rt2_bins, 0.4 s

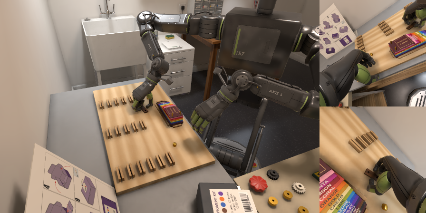R 387 -384 18, 1 0 -100, 88 -47 1, 15, tips 17 26 107, 17 68 108, 6 43 74, -10 40 66, -21 39 60. L 430 -89 88, -9 -11 -99, -80 61 0, 35, tips 15 -22 125, 21 -71 125, 4 -72 126, -12 -73 122, -27 -75 109. Base. Camera 1046 66 618, -71 -39 -59, -48 88 0

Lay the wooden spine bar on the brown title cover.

0 128 128 128 128 128 128 234 129 132 128 129 124 128 128 128 128 128 128 128 128 128 128 128 128 128 128 128 128 162 128 128 128 128 128 128 128 128 128 128 128 128 128 128 128 128 128 128
